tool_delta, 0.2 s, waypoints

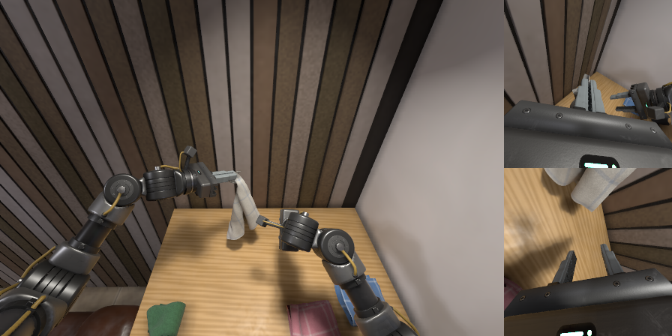R 100 599 445, -6 78 62, 6 -62 78, 46. L -63 436 519, 82 27 51, 53 0 -85, 3. Base. Head 0 38. Camera 1609, 0 62 79, 100 0 0

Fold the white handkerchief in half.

R510523519501508471500 L500500500500500500503 B500500500
